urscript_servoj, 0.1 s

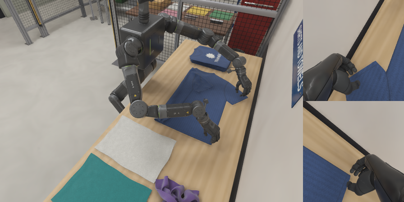R joints 42 37 -43 85 33 -65 32, 579 -265 857, -1 0 -100, 100 0 -1, 24, tips 15 27 124, 21 66 126, 4 66 126, -13 67 121, -27 69 109. L joints 72 26 -85 47 91 -41 -18, 661 189 858, -1 0 -100, -84 55 0, 24, tips 15 -28 124, 21 -66 125, 4 -67 125, -13 -67 122, -28 -69 109. Torso joints 344. Base. Camera 573 -943 1761, -34 61 -72, 87 48 0
servoj([0.7274, 0.6531, -0.7436, 1.4771, 0.5789, -1.1285, 0.5599]) # right
rq_move(191) # right
set_thumb([0.015, 0.027, 0.124]) # right
set_index([0.021, 0.066, 0.126]) # right
set_middle([0.004, 0.066, 0.126]) # right
set_ring([-0.013, 0.067, 0.121]) # right
set_little([-0.027, 0.069, 0.109]) # right
servoj([1.2577, 0.4574, -1.4825, 0.8274, 1.5827, -0.7083, -0.3059]) # left
rq_move(192) # left
set_thumb([0.015, -0.028, 0.124]) # left
set_index([0.021, -0.066, 0.125]) # left
set_middle([0.004, -0.067, 0.125]) # left
set_ring([-0.013, -0.067, 0.122]) # left
set_little([-0.028, -0.069, 0.109]) # left
set_torso([0.344])
set_base([0.000, 0.000, 0.0000])

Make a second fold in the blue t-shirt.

servoj([0.7013, 0.6276, -0.7516, 1.4147, 0.5503, -1.0589, 0.5515]) # right
set_thumb([0.015, 0.027, 0.125]) # right
set_middle([0.004, 0.067, 0.126]) # right
servoj([1.2104, 0.3906, -1.4467, 0.7022, 1.6092, -0.6810, -0.4047]) # left
set_thumb([0.015, -0.027, 0.124]) # left
set_middle([0.004, -0.066, 0.125]) # left
set_ring([-0.013, -0.066, 0.122]) # left
